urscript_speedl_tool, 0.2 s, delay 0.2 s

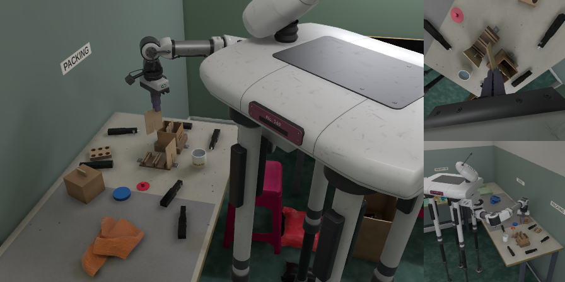R -209 703 1216, 0 100 0, -69 0 73, 1. Base. Camera 915, -1 57 82, 100 2 0

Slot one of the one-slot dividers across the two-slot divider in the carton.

speedl(in_tool([-0.081, 0.028, -0.017, 0.00, 0.00, 0.70]), a=5)
rq_move(255)
set_base([0.000, 0.000, 0.00])
